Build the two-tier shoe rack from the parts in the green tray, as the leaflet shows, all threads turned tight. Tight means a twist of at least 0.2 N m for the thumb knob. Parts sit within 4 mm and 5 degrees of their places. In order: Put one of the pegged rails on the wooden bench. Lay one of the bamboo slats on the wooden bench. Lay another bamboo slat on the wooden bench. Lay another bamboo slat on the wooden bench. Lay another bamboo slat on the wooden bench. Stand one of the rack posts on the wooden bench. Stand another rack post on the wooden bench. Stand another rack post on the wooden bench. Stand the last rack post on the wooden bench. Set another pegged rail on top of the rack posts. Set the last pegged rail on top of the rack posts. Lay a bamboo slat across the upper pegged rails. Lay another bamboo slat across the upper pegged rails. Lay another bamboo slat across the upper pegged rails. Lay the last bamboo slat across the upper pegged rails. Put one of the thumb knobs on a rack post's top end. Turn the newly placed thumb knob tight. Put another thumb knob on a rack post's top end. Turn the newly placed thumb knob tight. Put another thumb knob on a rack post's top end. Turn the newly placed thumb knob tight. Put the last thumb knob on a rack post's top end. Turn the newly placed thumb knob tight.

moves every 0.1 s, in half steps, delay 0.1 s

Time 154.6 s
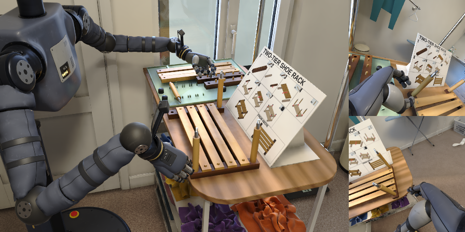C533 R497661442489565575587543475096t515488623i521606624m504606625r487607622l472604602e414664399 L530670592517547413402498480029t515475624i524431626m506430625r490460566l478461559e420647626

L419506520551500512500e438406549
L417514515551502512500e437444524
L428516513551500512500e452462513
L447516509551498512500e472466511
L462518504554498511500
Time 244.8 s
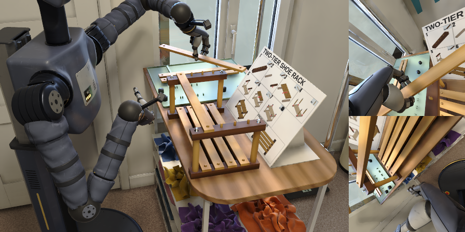C533 R470666524481500598541591508096t515488623i521606624m504606625r487607622l472604602e432699430 L524640571501600502435502424028t515474624i524431625m507431625r490458556l478458551e469597622

L502490396500536500500e544472449
L502494396499536502500e544476444
L503498394499536502500e542480441
L502502396498534499500e541482441
L501510399498534499500e539490440
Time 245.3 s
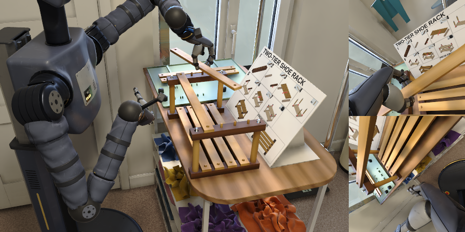C533 R470666524481500598541591508096t515488623i521606624m504606625r487607622l472604602e432699430 L524638542500600503413502450028t515474624i524431625m507431625r490458556l478458551e481589607

L501514406500532500500e535494443
L502520419500528500500e531502450
L502526434498522499500e524506460
L502532458498516499500
L500530478498510499500
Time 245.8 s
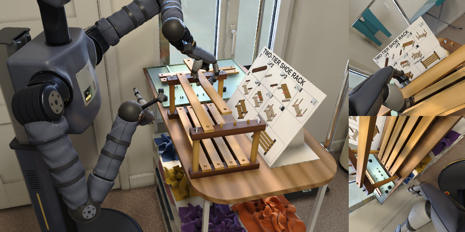C533 R470666524481500598541591508096t515488623i521606624m504606625r487607622l472604602e432699430 L525643519501600502403501475028t515474624i524431625m507431625r490458556l478458551e490587592

L499520491500506500500
hold
hold
hold
hold
hold
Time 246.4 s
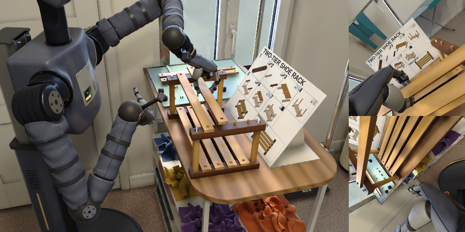C533 R470666524481500598541591508096t515488623i521606624m504606625r487607622l472604602e432699430 L525647516501600502402502480028t515474624i524431625m507431626r490458556l478458551e492589590

L499498502
hold
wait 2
L501504498
L501508498498498499500
L499508497
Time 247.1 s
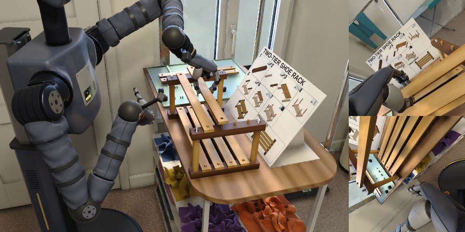C533 R470666524481500598541591508096t515488623i521606624m504606625r487607622l472604602e432699430 L525648516501600502402502480028t515474624i524431625m507431626r490458556l478458551e492590590

L498508499500500500500
L500512500
L500516500
hold
L498504499
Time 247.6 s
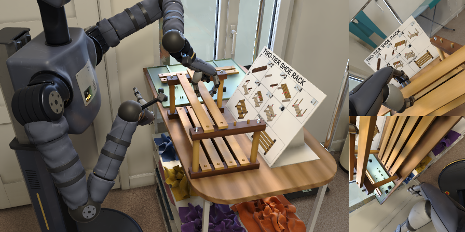C533 R470666524481500598541591508096t515488623i521606624m504606625r487607622l472604602e432699430 L525651515501600502402502480028t515474624i524431625m507431625r490458556l478458551e493591590

L498500499
hold
Lm499506498r500499500
L500502500498500499500
hold
L499502502498502499500
hold
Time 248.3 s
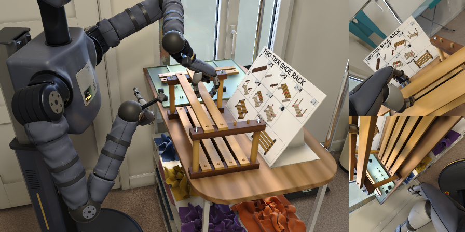C533 R470666524481500598541591508096t515488623i521606624m504606625r487607622l472604602e432699430 L525652515502600501402502480028t515474624i524431625m506431625r490457556l478458551e493592590

hold
hold
L498502499498500499500
hold
L499502502498500499500
hold
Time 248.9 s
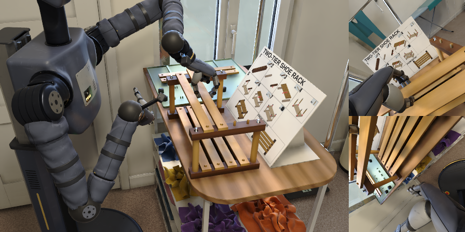C533 R470666524481500598541591508096t515488623i521606624m504606625r487607622l472604602e432699430 L525652515502600500402502481027t515474624i524431625m506431625r490457556l478458551e493592591

hold
L498502499
hold
L497504501498500499500
L499504502496500499500
hold
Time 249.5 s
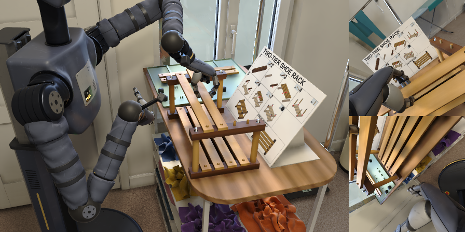C533 R470666524481500598541591508096t515488623i521606624m504606625r487607622l472604602e432699430 L525652515502600498402502481027t515474624i524431625m506431625r490457556l478458551e492592591

hold
hold
hold
L498496499
L500492500t500495499m500504498
Lt500498500i500501500m500501500
